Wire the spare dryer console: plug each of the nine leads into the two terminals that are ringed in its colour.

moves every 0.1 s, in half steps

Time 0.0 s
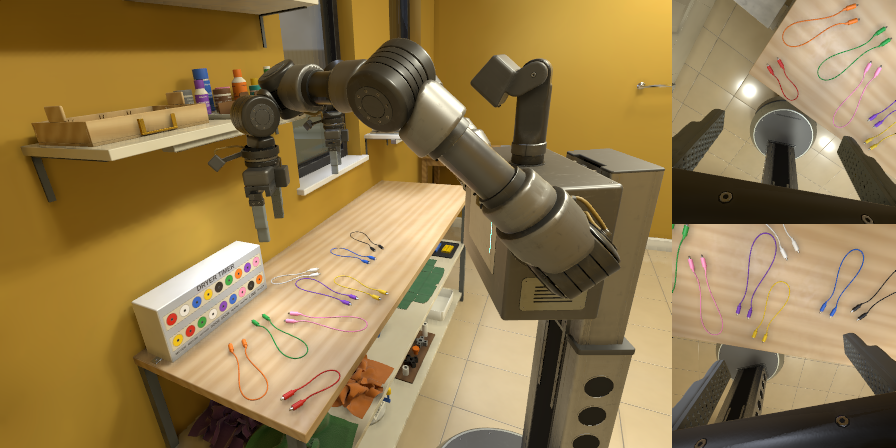C522 R494576556500600500509500600110e557506564 L462571427500600500509500600110e520507396

R500500500500500500460
R515508495500500502460e518498511
R540522487501500504460e543500529
R561546490499500506500e561518559
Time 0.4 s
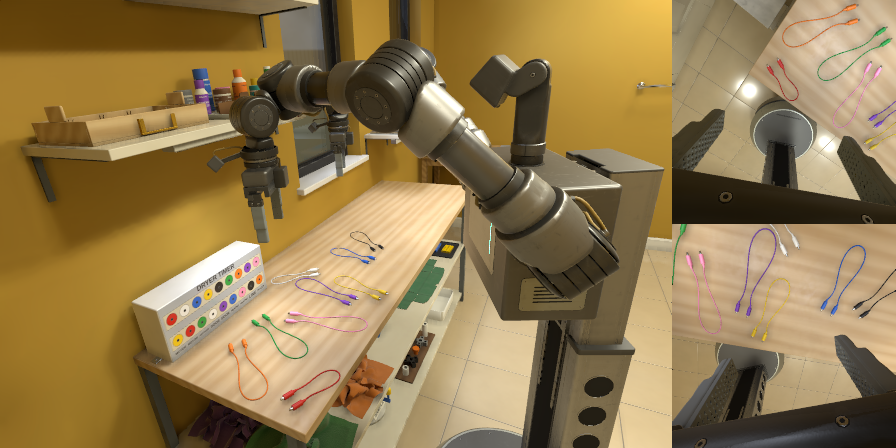C522 R499579554498600501509499600087e561506567 L462572427500600500508500600110e520507396

R571574500500500510460
R566596517500500514460 L502498502
R551606528500500514461
R540604532500500514500
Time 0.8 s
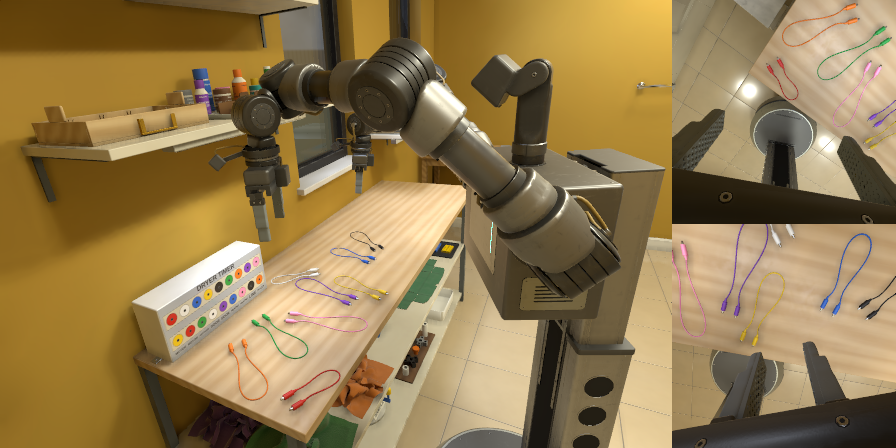C522 R511599558489599501509500600030e572517584 L463571427500600500509500600110e520507396

R533594529500500512500
R526576524500500510500
R521558519501500508500
R512534512501500506500
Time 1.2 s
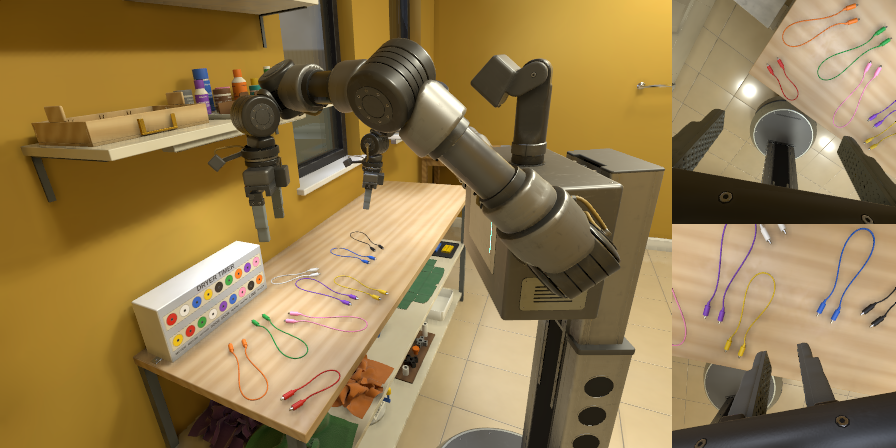C522 R517614563481598502508500600027e578531595 L462571427500600500508500600110e520507396

R505514505
hold
hold
hold
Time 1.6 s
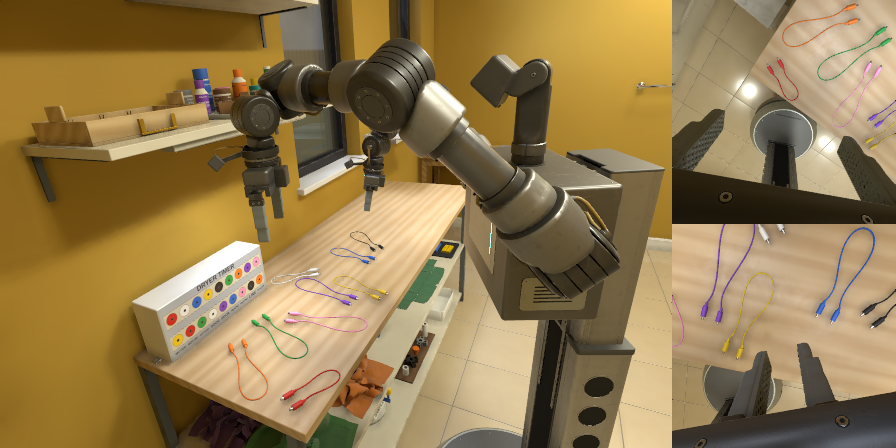C522 R517615563481598502509500600027e579533596 L462571427500600500508500600110e520507396

hold
R500498500 L500496500
R500490500e498494502 L500488500e500488500
R500476500e498482502 L500478500e500476498
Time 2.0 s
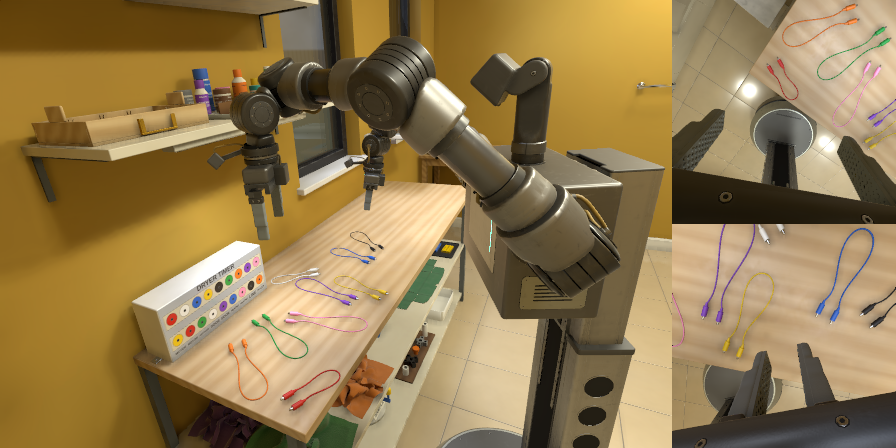C522 R517613564481598501509500600027e579532596 L462570427500600500508500600110e520507396

R502464500e498468502 L500466500e499464496
R502456498e500458500 L502456498e500458500
R502448498e502452498 L502448498e503454506
R500446500e504450497 L500446500e506454509
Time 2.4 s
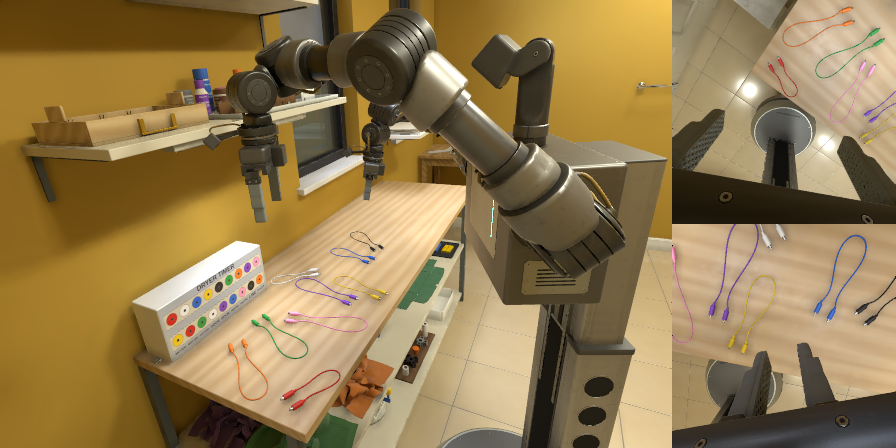C522 R517603563481598502509500600027e579524596 L462560427500600500508500600110e520498396

R500452500e502454498 L500452500e503456506
R500456500e500456500 L500456500e500458502
R500458500e500458500 L500458500e500458500
R500458500e498458500 L500458500e498458498
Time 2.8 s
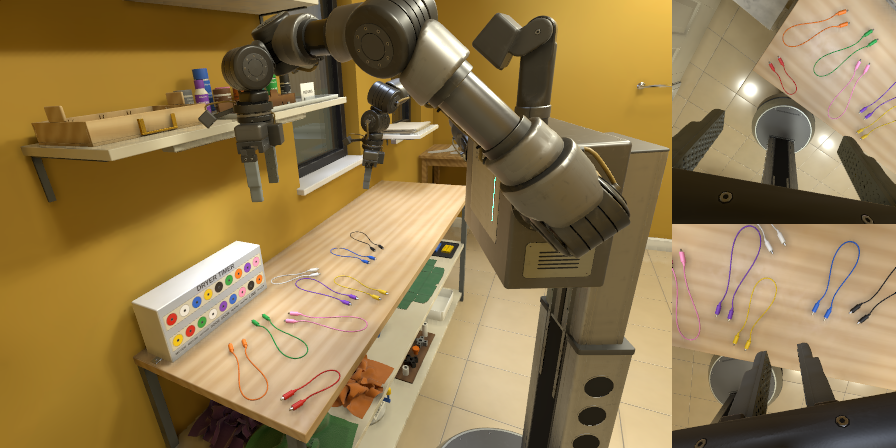C522 R517594564481598502509500600027e580514596 L462551427500600500508500600110e521489397

R500458500e498458500 L500458500e498456498
R500456498e498456500 L500456500e500456498
R500456498e500456500 L500456500e500456500
R502456500e500456500 L500456500e500456500
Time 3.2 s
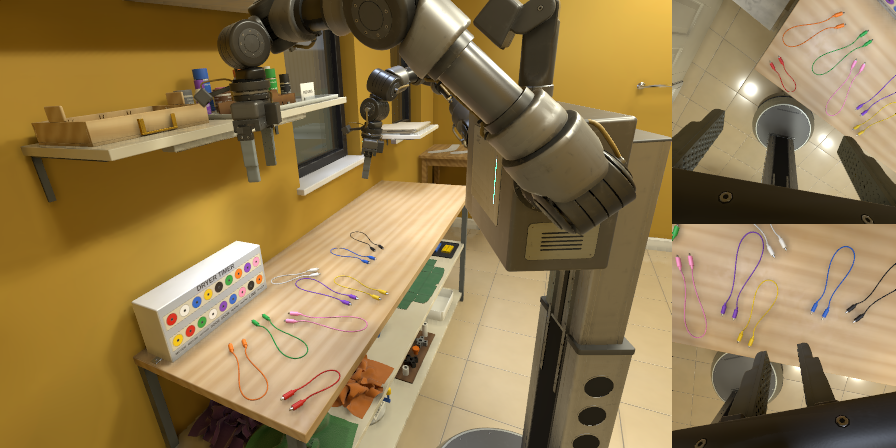C522 R517585563481598502509500600027e580505596 L462541427500600500508500600110e520480397

R500454500e502454500 L500454498e500454502
R500456500e500456500 L502456498e500456500
R500458500e500456500 L502458500e500458498
R500458500e500458500 L500458500e500458498
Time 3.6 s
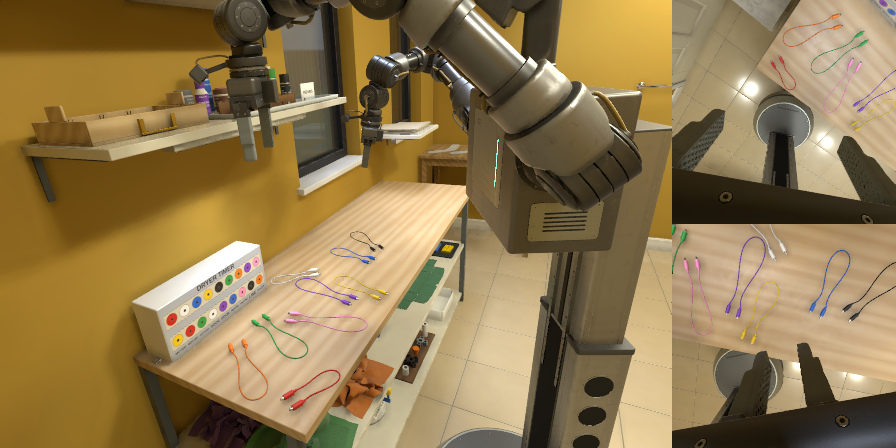C522 R517576564481598501509500600027e580496596 L463532427500600500508500600110e520471397

R500458500e500458500 L500458500e500458500
R500458500e500458500 L500458500e500458500
R502460500e498458500 L500460500e500458498
R502466498e496462503 L500466500e495460493
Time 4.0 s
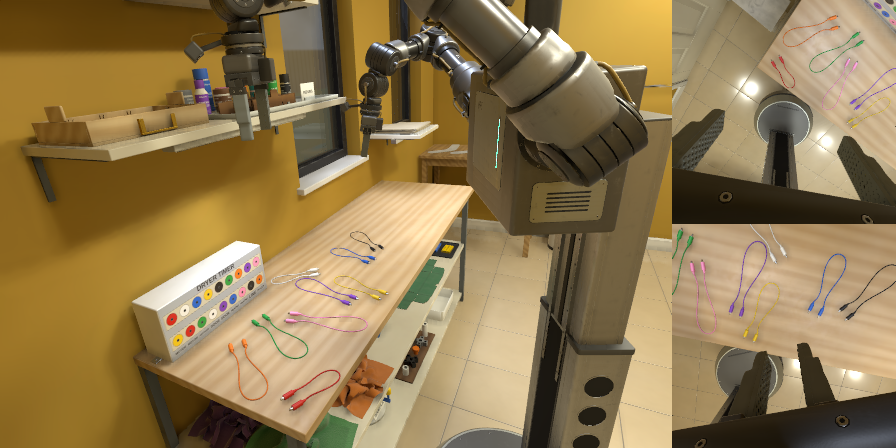C522 R517567564481598502509500600027e580487596 L462524427500600500508500600110e520462397

R500478498e496472503 L500478498e494470491
R500488500 L500490498e497484494
R500496500
hold
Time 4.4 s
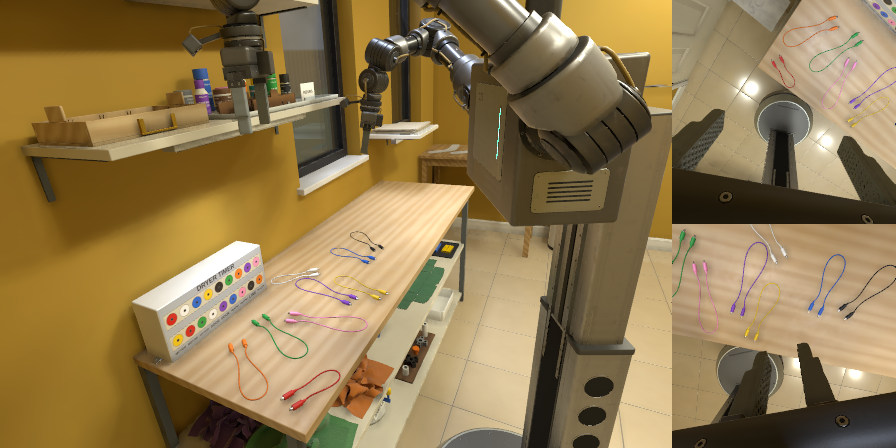C522 R517565563481598501509500600027e579483596 L462522427500600500509500600110e520458395

hold
hold
hold
R510526509501506504500
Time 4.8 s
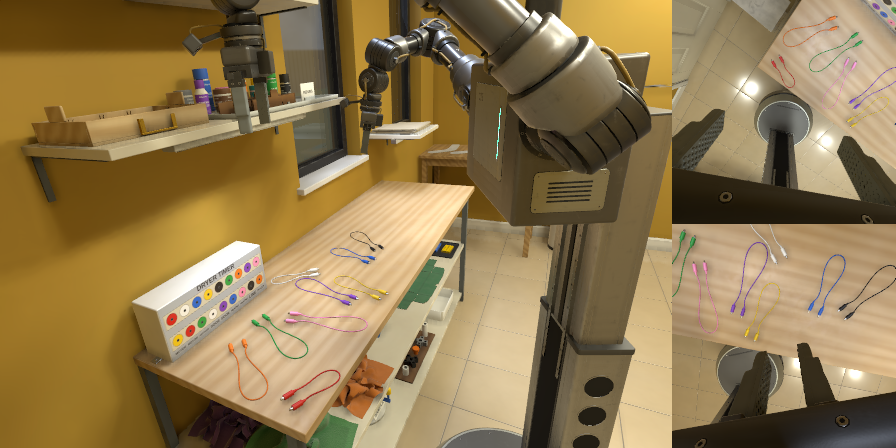C522 R517565564480598502509500600027e579483596 L462522427500600500508500600110e520458396

R520556521501512508500
R532586531502516512500
R539604540502520514500e541594540
R543612541503522516500
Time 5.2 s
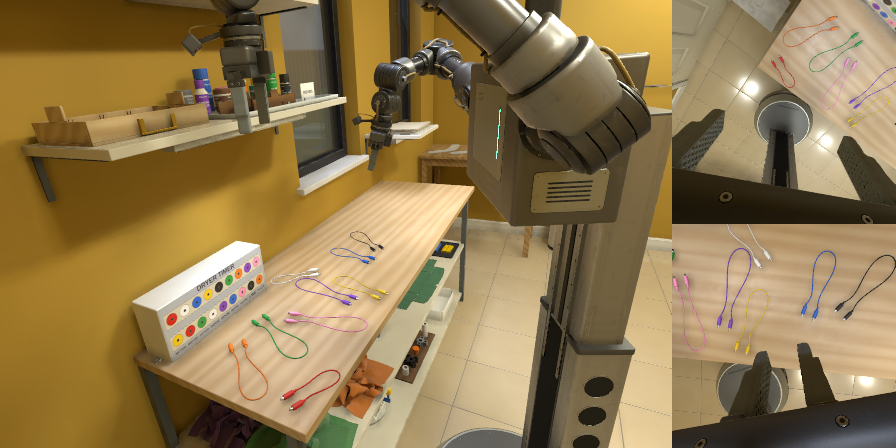C522 R523584571473596506521500598027e585498603 L462522427500600500508500600110e520457395

R543612539505524515500
R541610536505522515500
R541610536505522515500e591694501
R541612538507522515500e598654481
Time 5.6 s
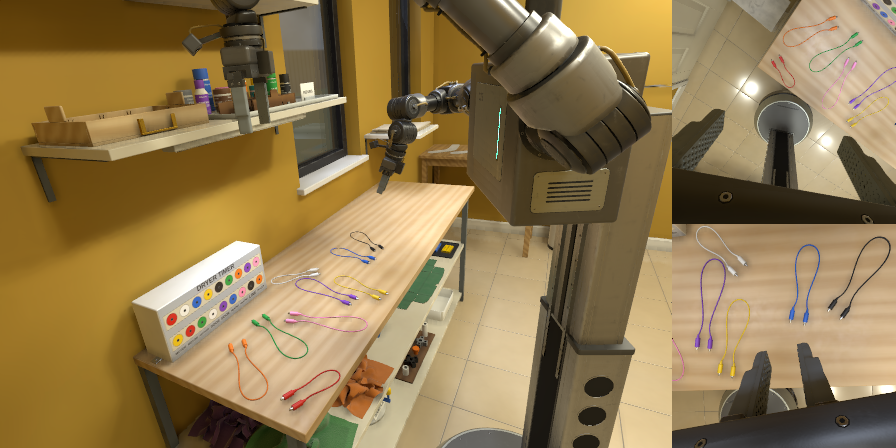C522 R531607578464592513536501593027e600534607 L462522427500600500508500600110e519458395

R549612549508526513500e612620467
R546604545508524513500e621624449
R537588536508520513500e614622432
R529570528508516509500
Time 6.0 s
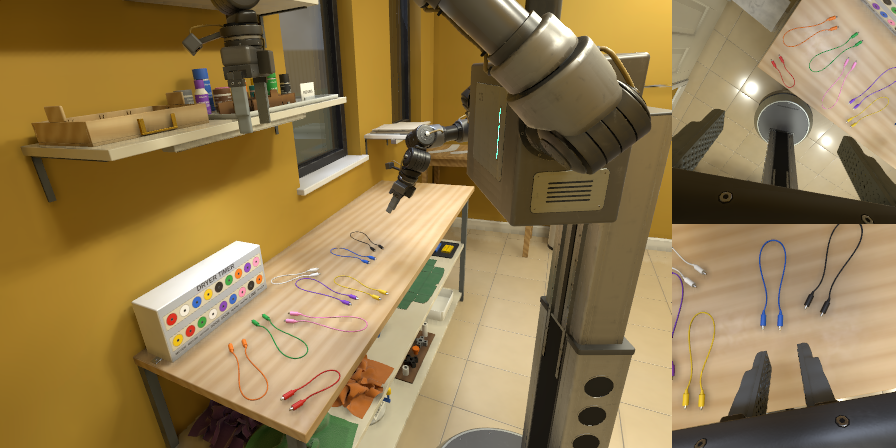C522 R540628586459588524550500586027e623559597 L463522427500600500508500600110e519458396

R519550519505512507500
R510528511
hold
hold
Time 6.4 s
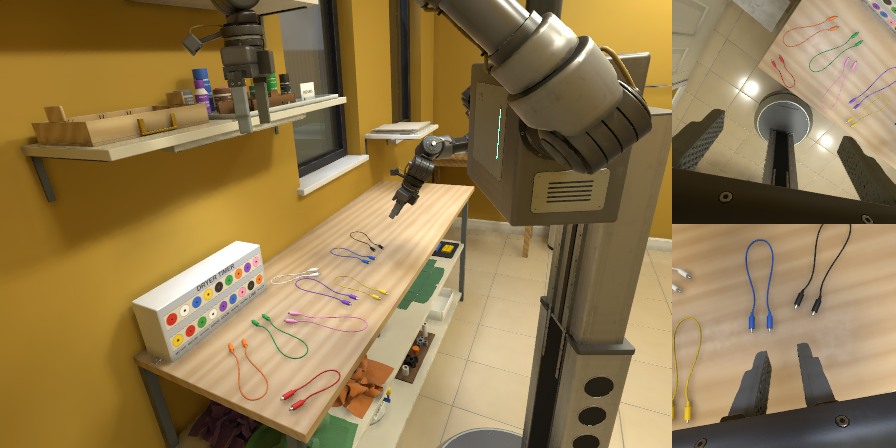C522 R542633588458587527553500584027e632569589 L462522427500600500508500600110e519458395

hold
hold
B504500503
B517500511
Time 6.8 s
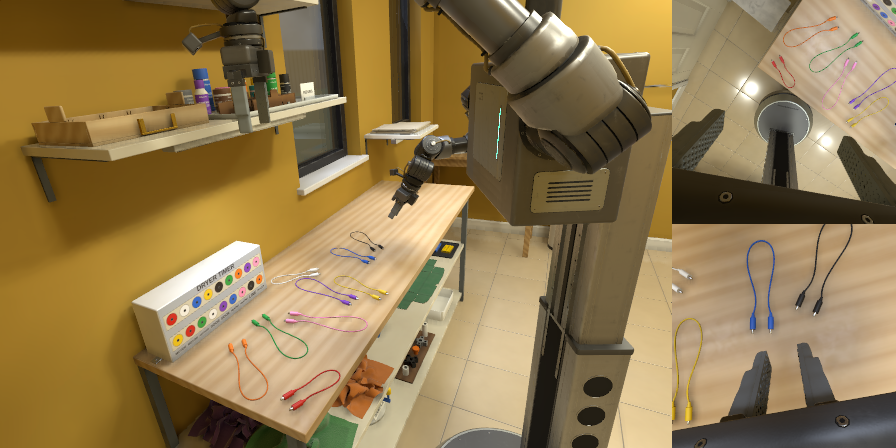C522 R541633588457587527553500585027e631569589 L462521426500600500508500600110e519458395

B533501522
B543501529
R481504497 B544501529
B538501524
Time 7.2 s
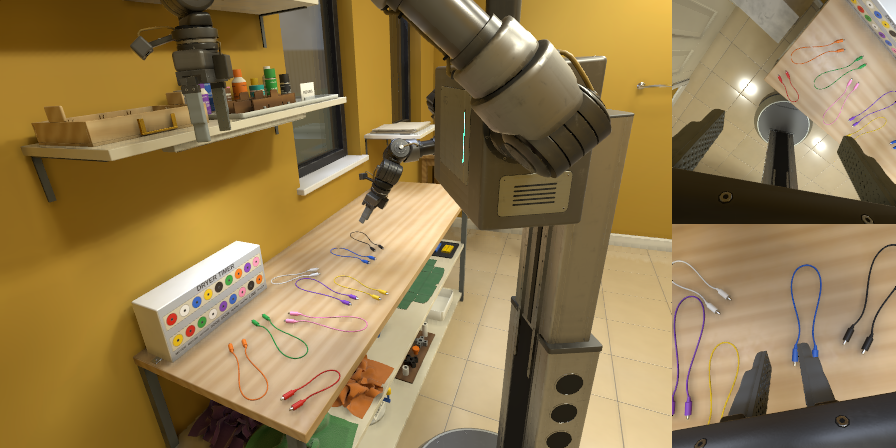C522 R509633583456587523546500589027e604569591 L444523415501600500500500600110e507458389

B524500516
R518494501 B508500507
B499500509
R523496502 B497500520
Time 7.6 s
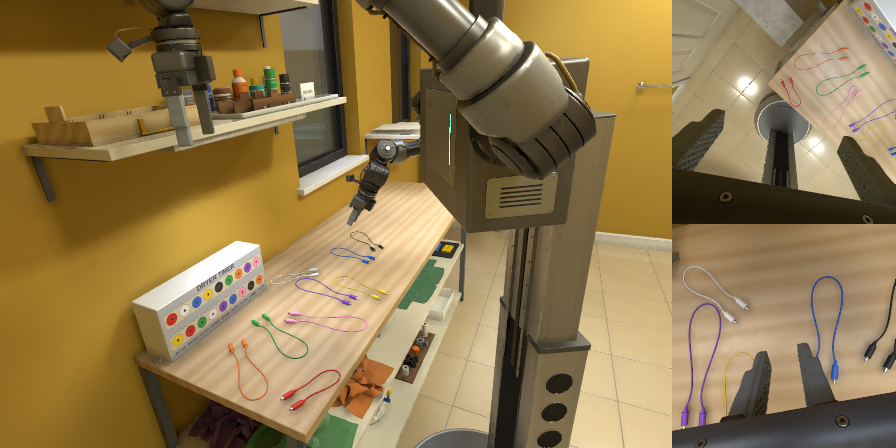C522 R503633580455587521543500590027e593569591 L443522410500600500496500600110e503457386

R506496499 B498500532
L487508492 B499500543
R481504495 B499500553
B499500561
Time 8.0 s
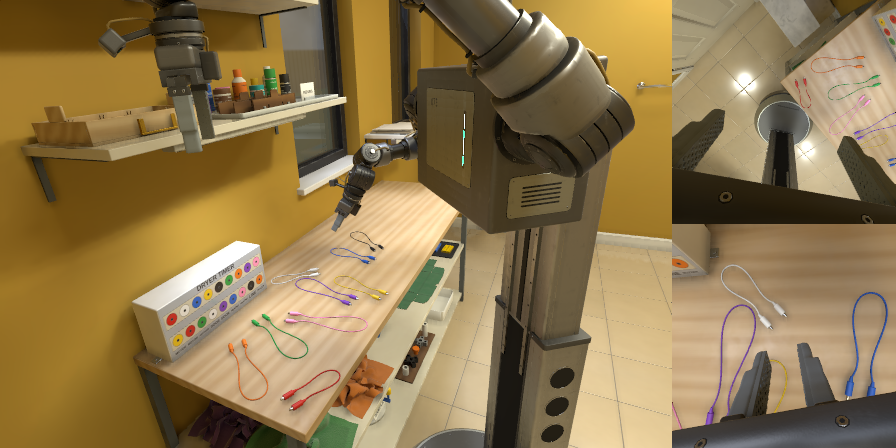C522 R484634567453587515530500596027e575569591 L449523390501600500482500598110e512458377

R504498497 L508496497 B498500567
B497500571
B497500576
R500498498 B497500578
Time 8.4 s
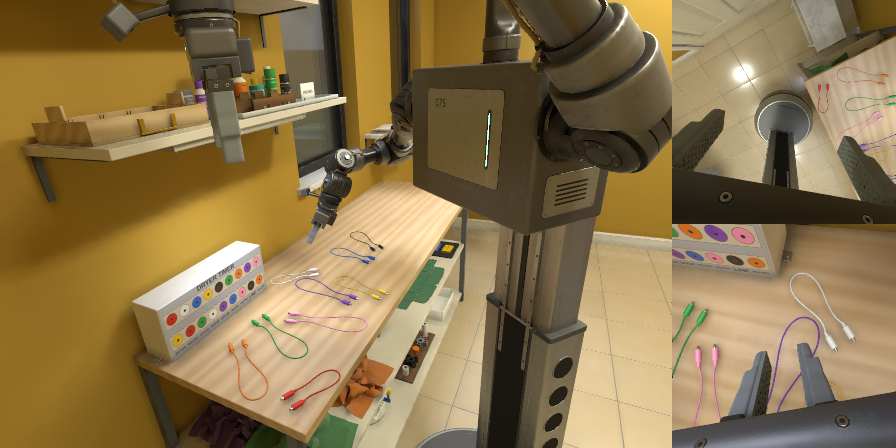C522 R463633542450587504508500600027e545569586 L469521362500600500461500592110e530457363

B497500578
B498500576
R500500500 B498500573
B498500568
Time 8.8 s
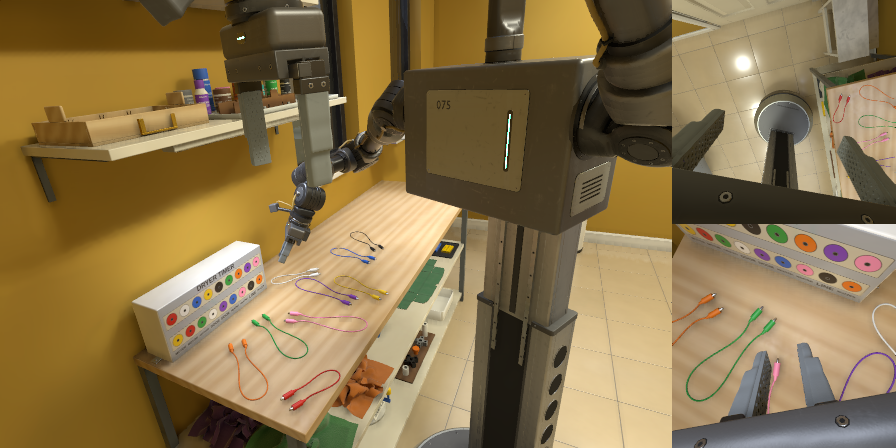C522 R445633511451587493485500599027e515569573 L490522337500600500441500581110e552458352

B498500562
B498500554
R498502502 B498500545
R498502502 L494502501 B499500535
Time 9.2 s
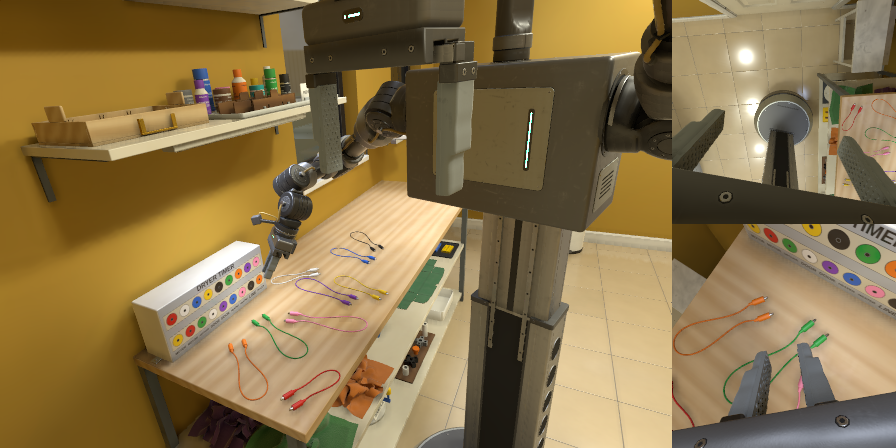C522 R438633489452587485470500595027e496569560 L510522324500600500429500571110e569457348

B500500524
B500500513
R501500504 L500498502
hold
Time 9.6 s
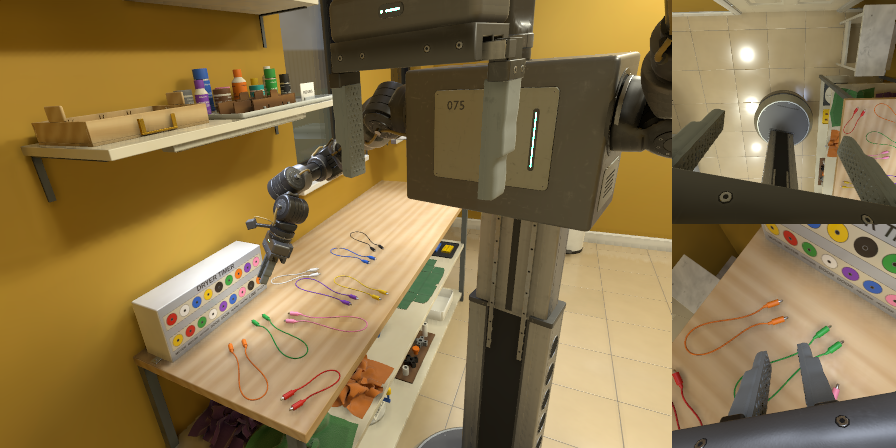C522 R436633484453587484467500594027e491569555 L514522322500600500427500568110e574458347

hold
hold
hold
hold
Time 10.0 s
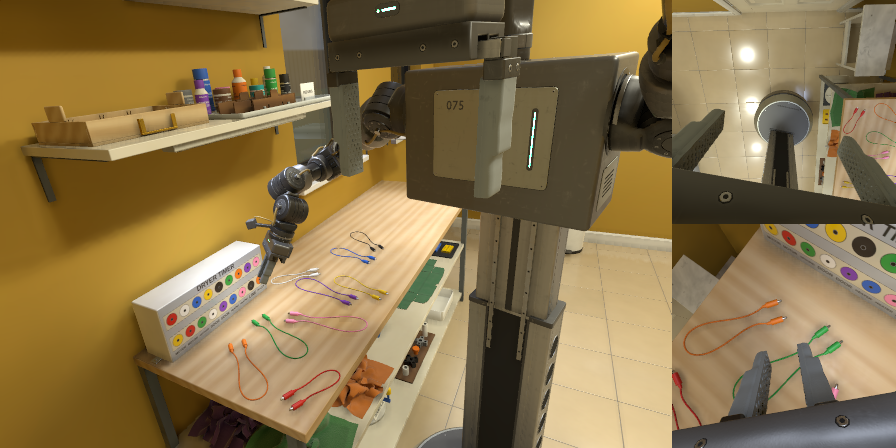C522 R436633485453587484467500594027e492569556 L514522322500600500427500568110e574458348

R502498500
L500500502
hold
hold
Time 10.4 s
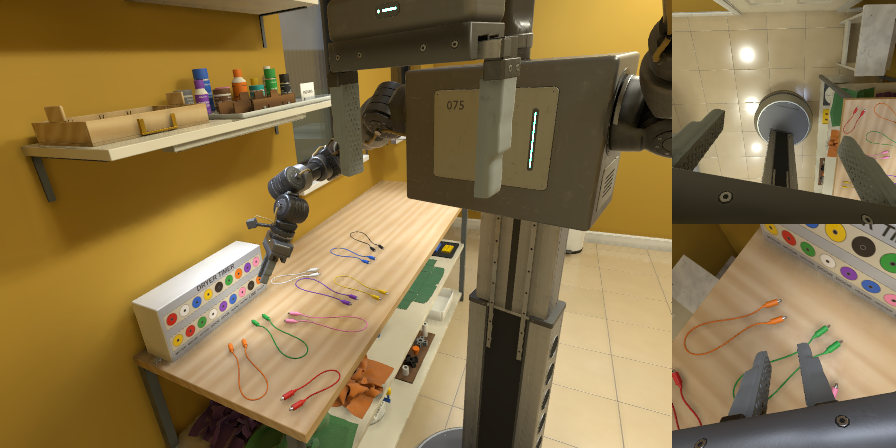C522 R436633485453587484467500594027e492569556 L514522322500600500427500568110e574458348

R510498496497516507500
R517498495496530515500
R521496494497534517500
R517496495496532515500
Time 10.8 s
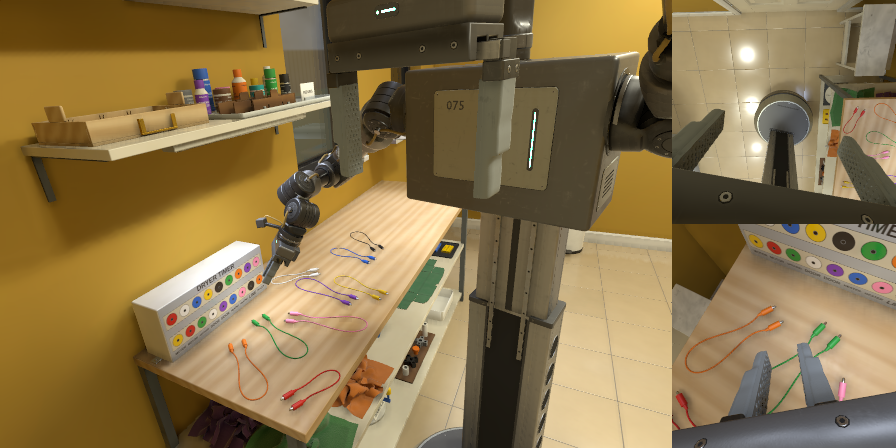C522 R439632484443582492485500599027e496575554 L514522322500600500427500568110e574458348

R516498497498530514500
R516500499500528512500e536570459
R516500499501532516500e513572445
R514500500502540526500e499558443
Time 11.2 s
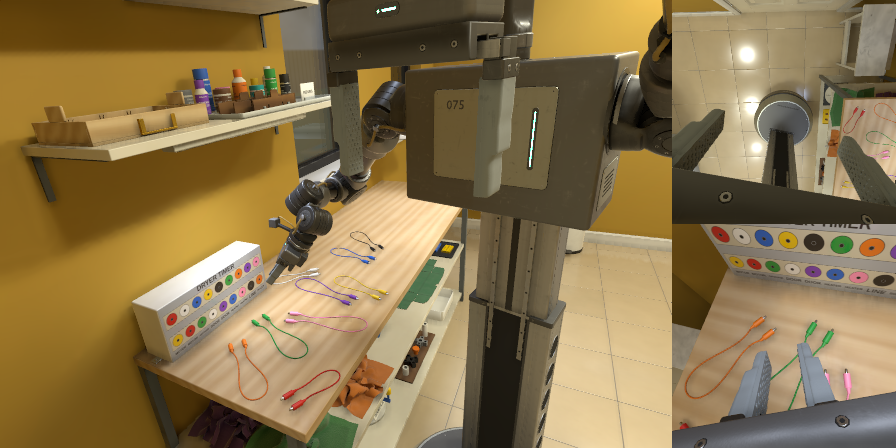C522 R443632484433574506508500600027e501587546 L514522322500600500427500568110e574458347

R511504504505540530500e485536458
R502508510504530526500e471512472
R496504511503518520500e467498485
R495502507e481496495
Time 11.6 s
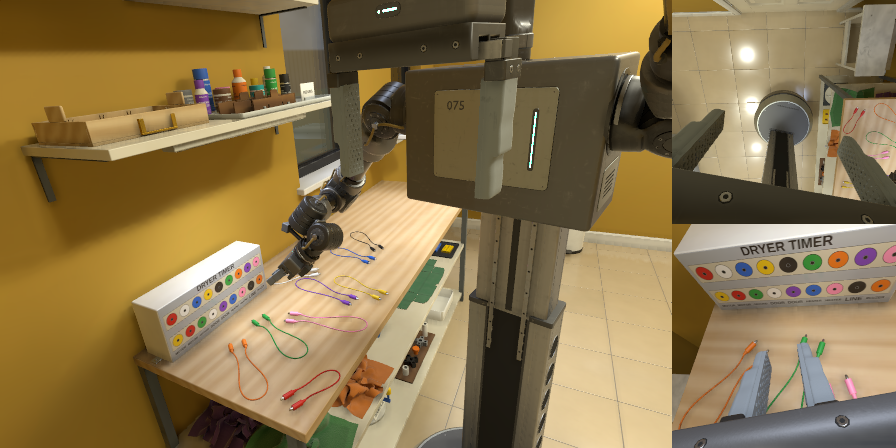C522 R443633485424562521527501596027e496591540 L514522322500600500427500568110e574458348

Re496498499
hold
hold
hold
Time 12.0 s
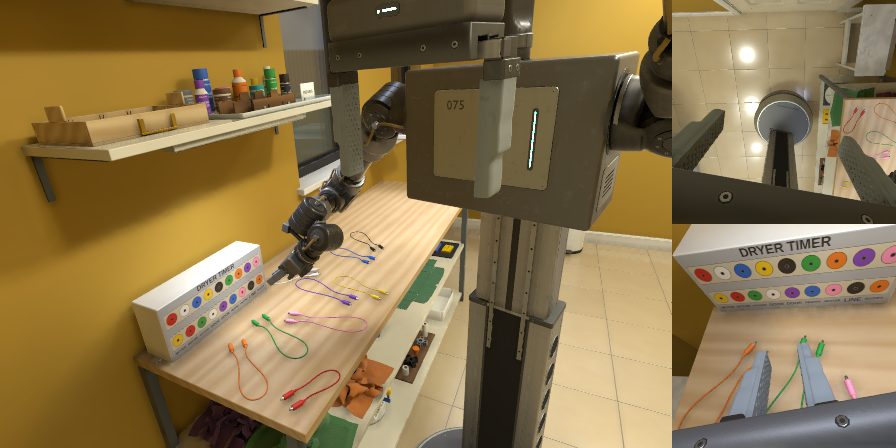C522 R443633485424562521527501596027e495591540 L514522322500600500427500568110e574458347

hold
R511504527497502484500
R518508548493502473500
R518510546492502475500
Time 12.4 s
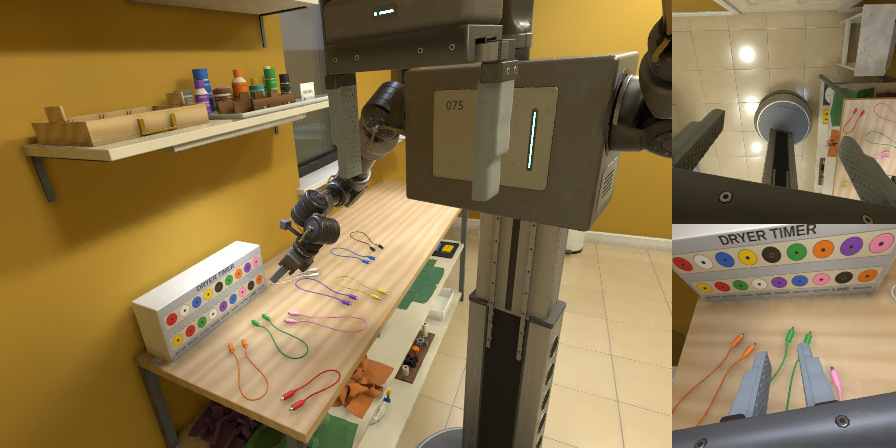C522 R445635491433571520528500596027e502589545 L513522322500600500427500568110e574458347

R511512531493500485500
R509514519496500490500
R504516513498500490500
R504518513498502490500
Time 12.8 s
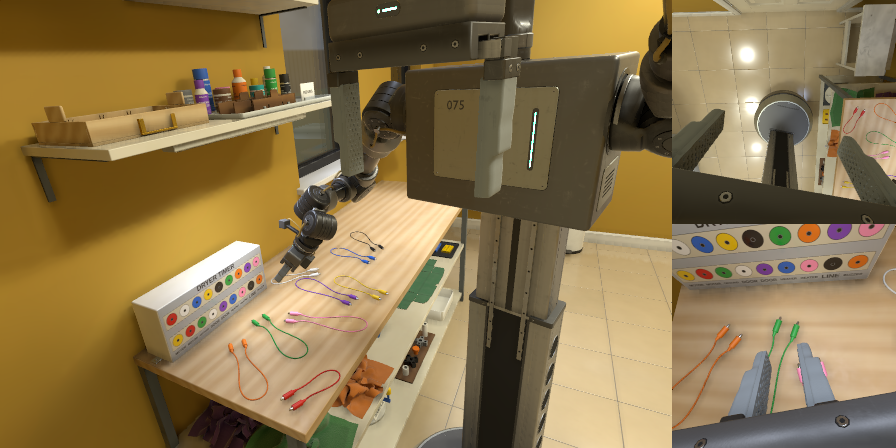C522 R447638496439577518529500596027e508587550 L514522322500600500427500568110e574458347

R507516515498502490500e554520497
R505512515497500492500e577538477
R500508514495500493500e620582429
R505514517497502492500e637598386
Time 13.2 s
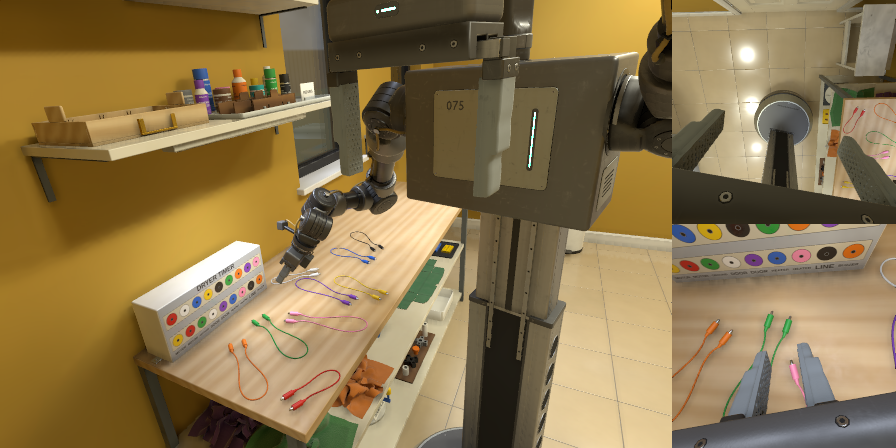C522 R447641499444582516529501596027e525596543 L514521323500600500427500568110e574458348

R515532518498502490500e564522469
R515548516498500488500e481444568
R508556521498500488500e451428585
R506566525496500488500e471456547
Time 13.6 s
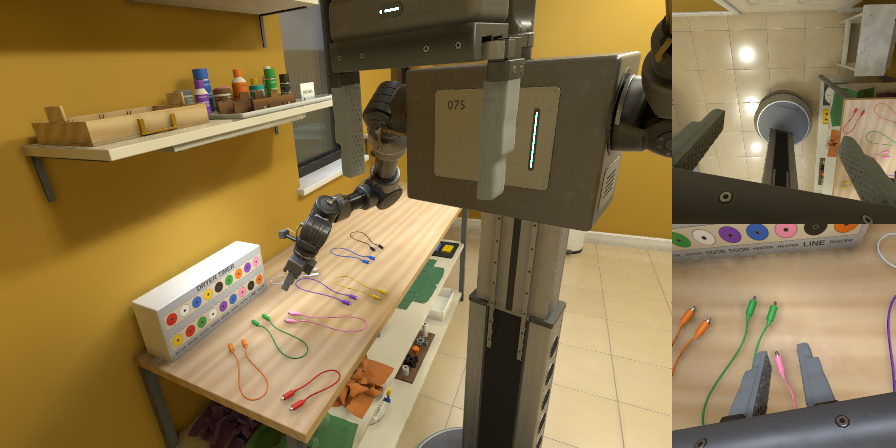C522 R450651503452586516530500595027e529593546 L514522322500600500427500568110e574458347

R508576523496500488500e488478522
R509574519496500490500e493490509
R508560513497500492500e494498501
R507540507497500494500
